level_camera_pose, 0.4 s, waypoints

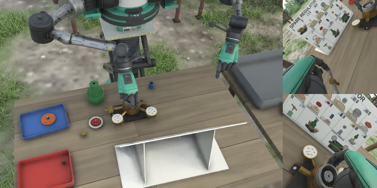R -7 891 716, 0 100 1, 28 1 -96, 54, tips 15 11 124, 24 79 125, 6 80 125, -10 43 56, -22 42 51. L 382 839 858, 0 100 1, 32 -1 95, 43, tips 15 -8 125, 15 -85 125, 6 -45 63, -10 -43 56, -22 -42 51. Base. Camera 982, 3 76 64, 100 -4 0
R498723429500600501528501404054t500500500i500500500m500500500r500500500l500500500 L595710464500600501532499595043t500500500i500500500m500500500r500500500l500500500 B500500500

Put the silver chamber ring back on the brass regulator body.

R498723429500600501528501404059t500497500i500503500m500503500l501500500 L595710464500600501532499595028t501487500i502512500l501501500
